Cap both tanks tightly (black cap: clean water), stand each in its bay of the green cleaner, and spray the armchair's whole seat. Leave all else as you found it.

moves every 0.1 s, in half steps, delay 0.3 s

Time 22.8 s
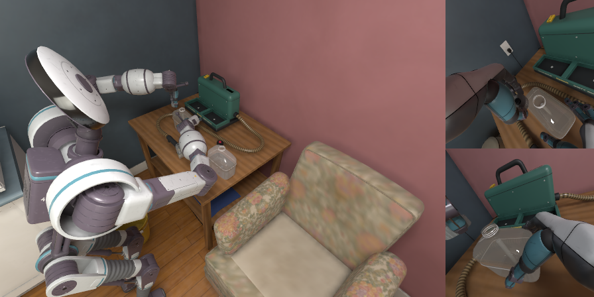C543 R441744580451561562579502561119t521487652i530629654m506630654e478707420 L422708589500600500528500404036t522473653i531416655m506415654e316655541

Rm500495500
Rm500495500
Rm500495500
Rm500495500
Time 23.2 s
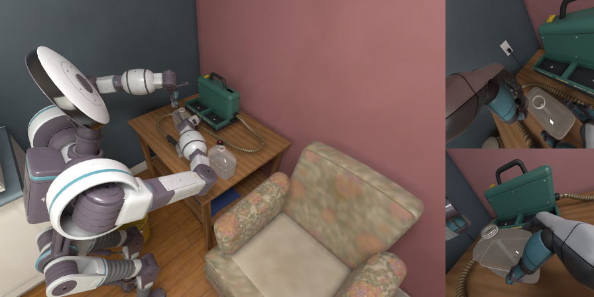C543 R441744580451561562579502561111t522493653i530625655m506622654e478707420 L422708589500600500528500404036t522473653i531416655m506415654e316655541

Rm500495500
Rm500495500
Rm500495500
Rm500495500
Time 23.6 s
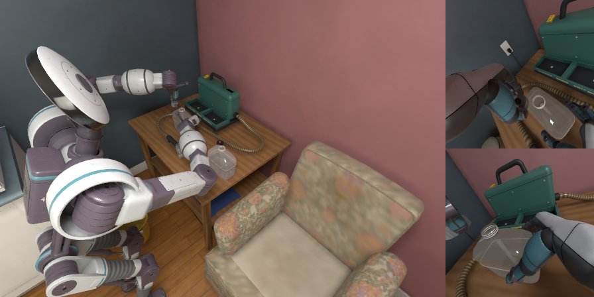C543 R441744580451561562579502561108t522492653i530626655m506616654e478707420 L422708589500600500528500404036t522473653i531416655m506415654e316655541

Rt500508502i500498501m500498500
Rt500524503i500488503m500494500
Rt501537501i499479504m500489499
Rt501536499i499478503m500484498
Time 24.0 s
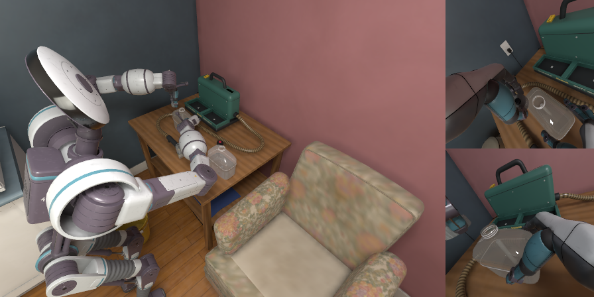C543 R441744580451561562579502561105t522492653i530626655m506611654e478707420 L422708589500600500528500404036t522473653i531416655m506415654e316655541

R501502502t501534499m500483498
Re507488505
R501502502t501535499i500485502e510482506
R501504502e510482506
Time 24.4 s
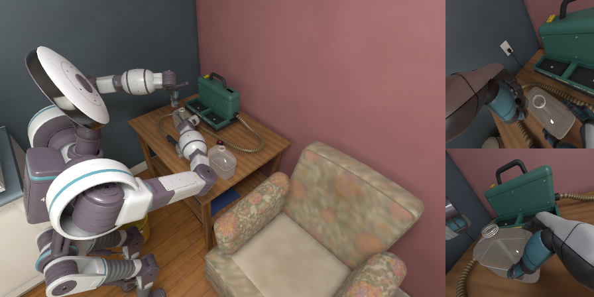C543 R441744580451561562579501561093t522501654i529619657m506612655e478707420 L422708589500600500528500404036t522473653i531416655m506415654e316655541

Re506488503
hold
hold
L512506505
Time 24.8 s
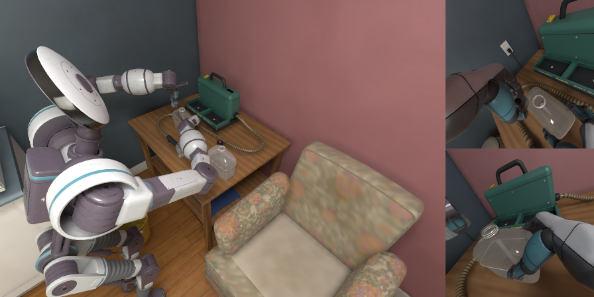C543 R441744581451561562579501561092t522501654i529617657m506611654e480704421 L422708588500600500528500404036t522473653i531416655m506415654e316655541

L523512508
L534518511
L539520512
L537522513
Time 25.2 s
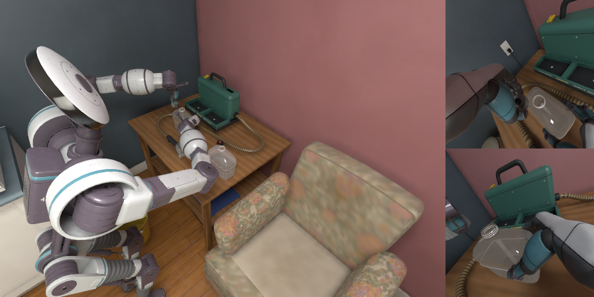C543 R441744581451561562579501561093t522501654i530617657m506611655e480703422 L423709589500600500528500404036t522473653i531416655m506415654e318656541

L531522510500502500500
L517522506
L506520503
L501516502
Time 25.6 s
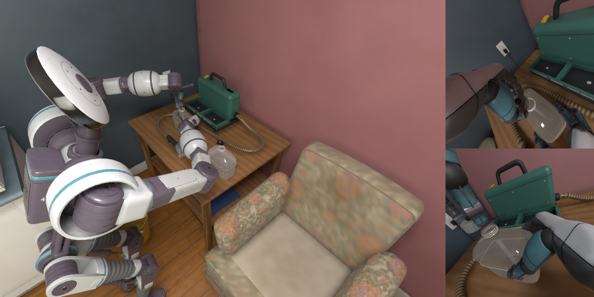C543 R441744581451561562579501561093t522501654i530617657m506611655e480703422 L430712591500600500528500404036t522473653i531416655m506415654e324658542

L500514500
L500510500
L500508500
hold
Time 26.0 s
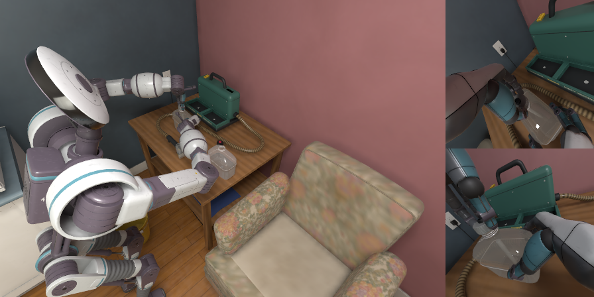C543 R441744581451561562579501561093t522501654i530617657m506611655e480703422 L432717592500600500527500404036t522473653i531416655m506415654e326660542

hold
hold
L501504502
L501510502
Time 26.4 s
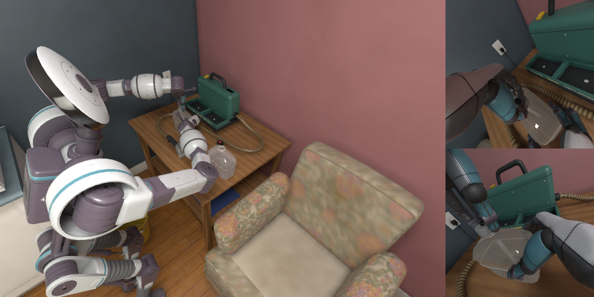C543 R441744581451561562579501561093t522501654i530617657m506611655e480703422 L432718592500600500527500404036t522473653i531416655m506415654e326660542

L500512500
L500508500500506500500
L502504499499544498500e455482493
L501504497499584498500
L498504497499602498500
